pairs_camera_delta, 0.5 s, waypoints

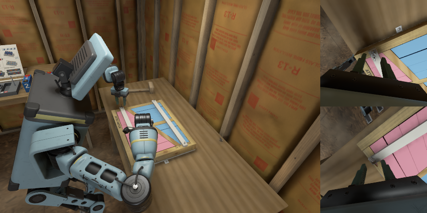R -85 233 920, -4 81 59, -4 -59 81, 42. L -274 -24 1259, -3 81 59, 97 17 -17, 42. Base. Camera 843, 4 -81 -59

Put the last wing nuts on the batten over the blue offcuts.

R: position x=+0 y=+0 z=+0 | L: position x=+0 y=+0 z=+0 rotation rx=+0.0 ry=+0.0 rz=+0.1 | base forward=+68 left=-5 turn_left=+5.9
